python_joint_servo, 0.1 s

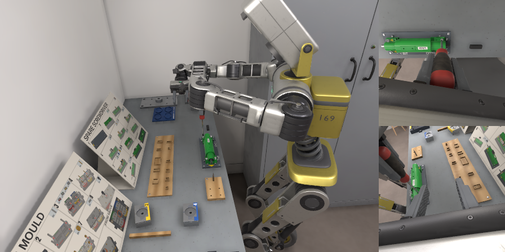R joints 72 33 -61 41 128 -99 -94, 544 -188 192, -21 86 -47, 97 24 0, 50. L joints 96 -11 -93 68 -83 88 -97, 418 -128 183, 0 0 -100, 9 -100 0, 29. Torso joints 393. Base. Camera 128 903 758, 28 -81 -52, -96 -29 -7
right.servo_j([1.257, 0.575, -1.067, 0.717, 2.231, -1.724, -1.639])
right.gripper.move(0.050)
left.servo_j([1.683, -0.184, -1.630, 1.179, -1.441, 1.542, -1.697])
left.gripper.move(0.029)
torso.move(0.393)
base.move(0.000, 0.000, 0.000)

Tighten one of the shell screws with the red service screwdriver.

left.servo_j([1.702, -0.182, -1.651, 1.183, -1.413, 1.527, -1.166])
left.gripper.move(0.022)
